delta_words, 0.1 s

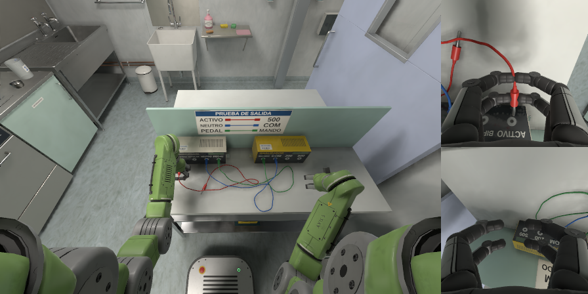R 426 647 325, 32 82 49, -94 32 8, 30, tips 18 -23 130, 18 23 130, -18 23 131, -18 -23 131. L -206 753 397, 0 100 -1, -100 0 -5, 0, tips 19 6 128, 18 -5 129, -18 -11 127, -18 12 127. Base. Head 0 52. Camera 807, 0 79 61, 100 0 0

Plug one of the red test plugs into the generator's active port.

R right 0 close 1i500500500m500500500r500500500 L down 12 away 16 cw 2 open 1t499479483i500533469m500529476r500470477 B500500500
